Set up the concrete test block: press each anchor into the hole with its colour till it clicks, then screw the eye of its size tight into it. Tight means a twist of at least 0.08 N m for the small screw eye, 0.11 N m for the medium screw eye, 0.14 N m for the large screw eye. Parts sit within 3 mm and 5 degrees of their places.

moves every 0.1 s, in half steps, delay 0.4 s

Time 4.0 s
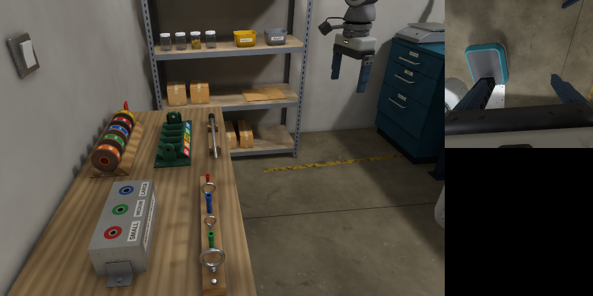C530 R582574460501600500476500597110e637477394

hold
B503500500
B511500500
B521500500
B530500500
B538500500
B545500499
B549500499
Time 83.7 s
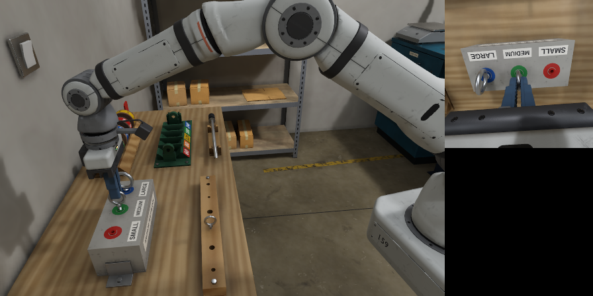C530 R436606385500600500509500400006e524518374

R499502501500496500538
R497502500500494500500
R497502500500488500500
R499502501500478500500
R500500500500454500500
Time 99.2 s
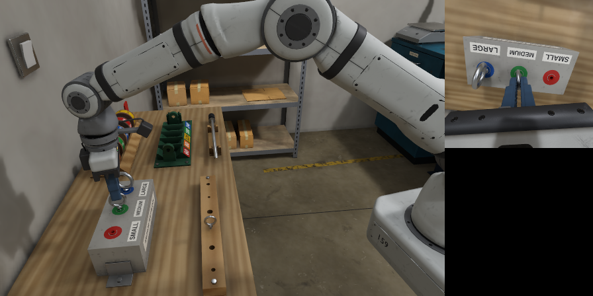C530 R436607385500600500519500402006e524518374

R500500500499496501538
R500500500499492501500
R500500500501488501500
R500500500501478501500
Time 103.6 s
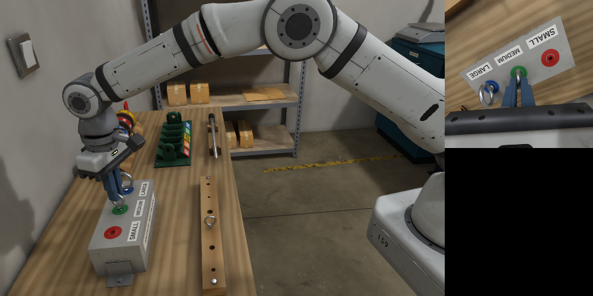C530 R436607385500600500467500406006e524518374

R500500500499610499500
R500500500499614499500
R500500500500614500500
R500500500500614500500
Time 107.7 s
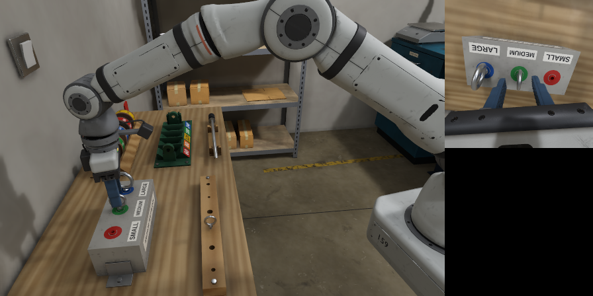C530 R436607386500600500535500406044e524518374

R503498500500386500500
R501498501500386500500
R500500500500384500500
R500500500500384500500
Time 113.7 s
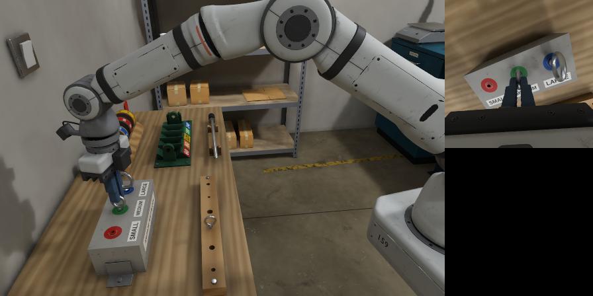C530 R437608385500600500523500597006e524519374

hold
R500496500
R500484500
R506472500
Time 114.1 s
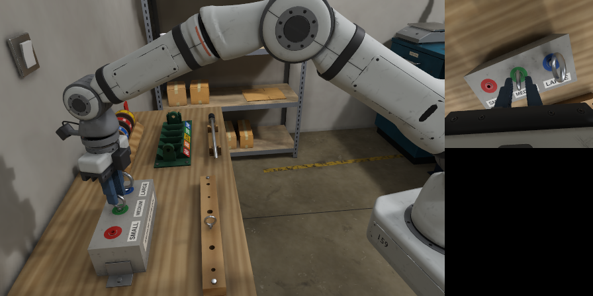C530 R436608386500600500523500597021e524519374

R532468498500498500500
R564474497500494500500
R589486494500490500500
R600502494500486500500
R603510494500484500500
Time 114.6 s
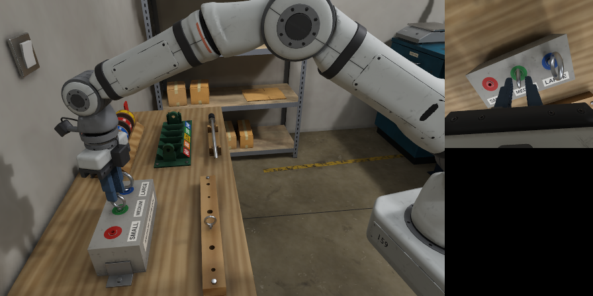C530 R436605386500600500523500597021e524518374

R606510493500482500500
R606510493500482500500
R605512495501482499500
R593522495501484499500
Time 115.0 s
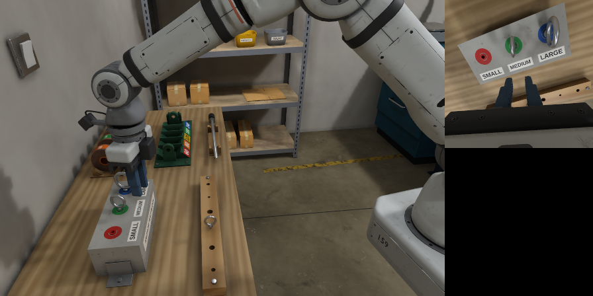C530 R453602384500600500516500599021e536503373

R579534495500484497500
R549538498499488499500
R520534500500492500500
R504520498
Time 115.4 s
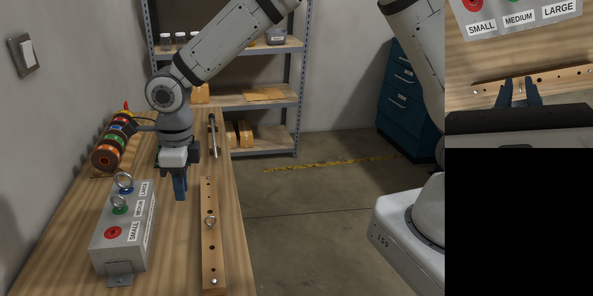C530 R475605383499600500503500600021e551492372

hold
R500498500
hold
hold
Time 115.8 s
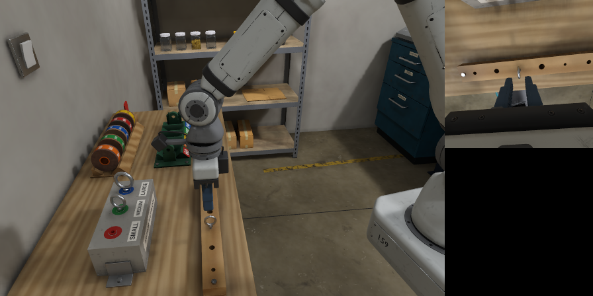C530 R486612382499600500494500600021e554489371

hold
R500500500
R499502501
hold
R500500500
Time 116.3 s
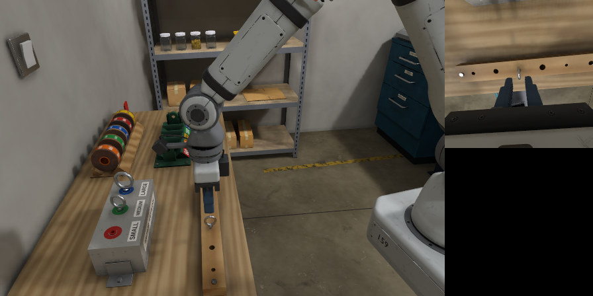C530 R487613382500600500494500600021e554490371

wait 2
R500510500
R500522500
R500534500
R500540500
R500534500
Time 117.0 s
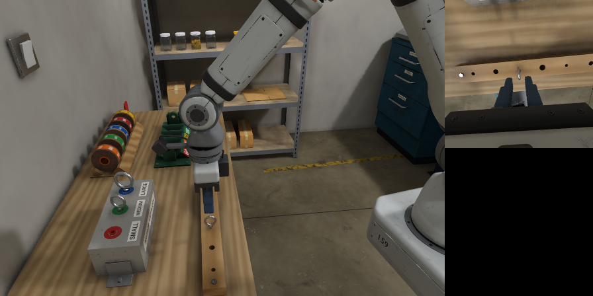C530 R487613382500600500494500600021e553490371

R500520500
R500508500500498500500
hold
hold
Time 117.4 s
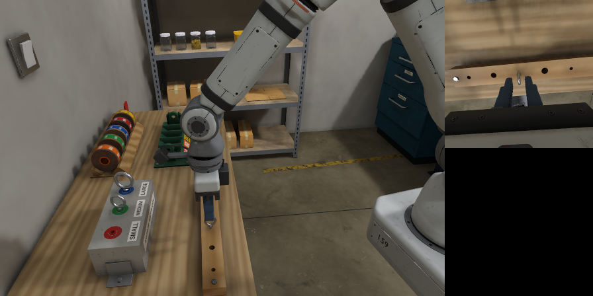C530 R486619382500600500494500600021e550492372

R501500501500500500479
hold
hold
hold
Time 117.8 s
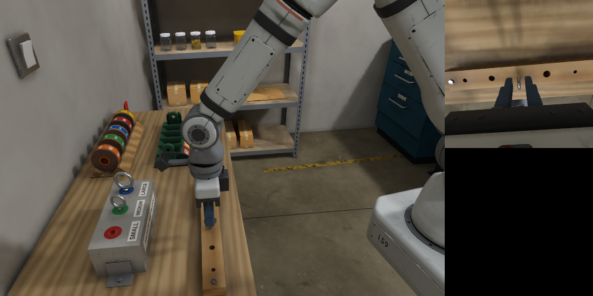C530 R486622382500600500493500600021e548494372

hold
hold
hold
hold
R500486500
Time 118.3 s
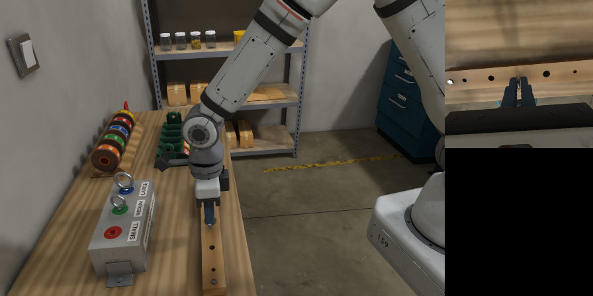C530 R487622382500600500493500600005e548494372

R500470500
R501446499
R497428497
R480416495
R460416490
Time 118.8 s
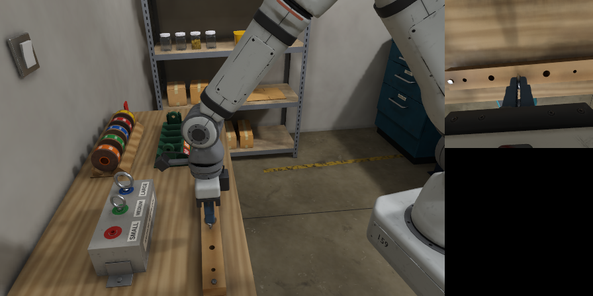C530 R486621382500600500493500600004e548493372

R433440480
R412468474
R399490470
R398498471
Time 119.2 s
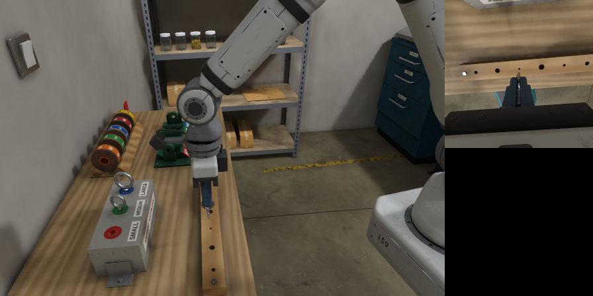C530 R485607382500600500493500600004e556488371

R399500470
R400500471
R403502471
R415502474
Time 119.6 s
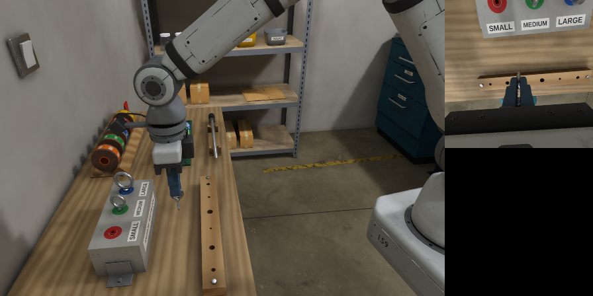C530 R468599377500600500493500600004e548493369

R437508482
R463512489
R484508496
hold
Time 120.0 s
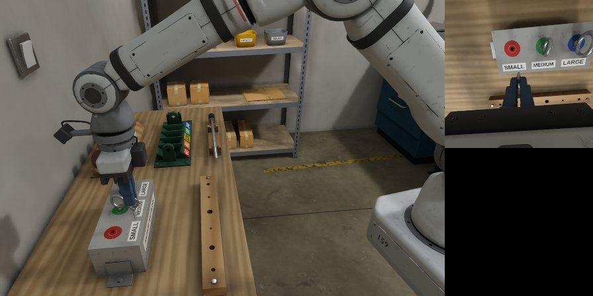C530 R447599371501600500493500600004e533506366

hold
hold
R500500500
hold
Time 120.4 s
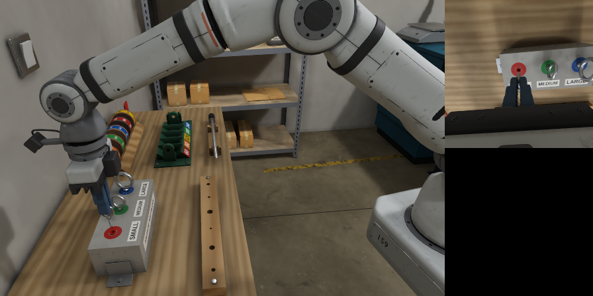C530 R437601368500600500493500600004e526514365

R500504500
R500510500
R501516501
R501518501
R500520500
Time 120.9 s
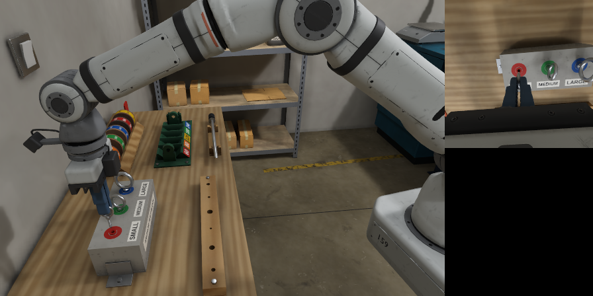C530 R437601368500600500493500600004e526514365

R500520500
R500516500
R501512501
R500508500
